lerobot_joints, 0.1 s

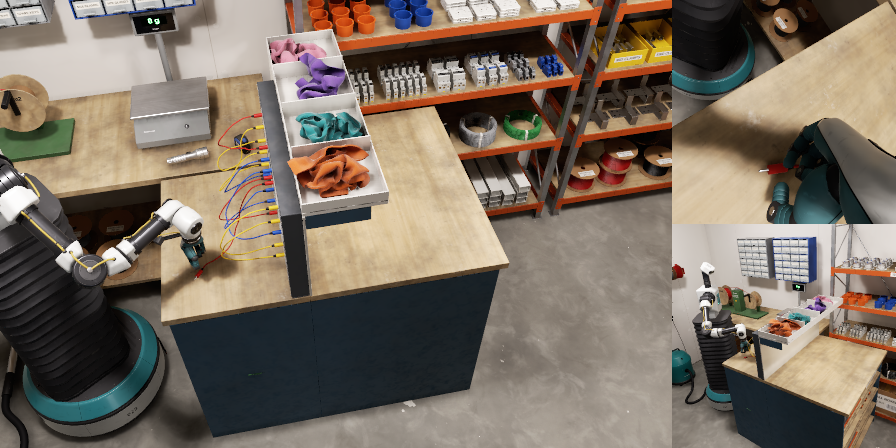R joints 6 52 95 63 -96 -69, 355 -493 51, -13 -41 -90, 24 87 -43, 8, tips 17 31 106, 18 63 108, 6 43 74, -10 40 66, -22 39 60. Torso joints 427. Base. Camera -225 -1795 1691, 46 49 -73, 71 -71 -3
{"j1.pos": 5.8, "j2.pos": 51.5, "j3.pos": 95.1, "j4.pos": 62.7, "j5.pos": -95.6, "j6.pos": -68.7, "grip.pos": 8, "thumb_x.pos": 17.4, "thumb_y.pos": 30.6, "thumb_z.pos": 106.1, "index_x.pos": 18.0, "index_y.pos": 63.3, "index_z.pos": 107.6, "middle_x.pos": 6.3, "middle_y.pos": 43.2, "middle_z.pos": 74.2, "ring_x.pos": -9.7, "ring_y.pos": 39.9, "ring_z.pos": 66.4, "little_x.pos": -21.5, "little_y.pos": 38.7, "little_z.pos": 59.8, "t1.pos": 427.4, "forward.pos": 0.0, "left.pos": 0.0, "turn_left.pos": 0.0}

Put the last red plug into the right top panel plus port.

{"j1.pos": 6.3, "j2.pos": 46.7, "j3.pos": 97.6, "j4.pos": 50.0, "j5.pos": -97.9, "j6.pos": -54.8, "grip.pos": 8, "thumb_x.pos": 17.4, "thumb_y.pos": 30.1, "thumb_z.pos": 106.4, "index_x.pos": 17.9, "index_y.pos": 63.8, "index_z.pos": 107.8, "middle_x.pos": 6.3, "middle_y.pos": 43.2, "middle_z.pos": 74.1, "ring_x.pos": -9.8, "ring_y.pos": 40.0, "ring_z.pos": 65.8, "little_x.pos": -21.2, "little_y.pos": 38.7, "little_z.pos": 59.6, "t1.pos": 427.4, "forward.pos": 0.1, "left.pos": 0.0, "turn_left.pos": 0.0}
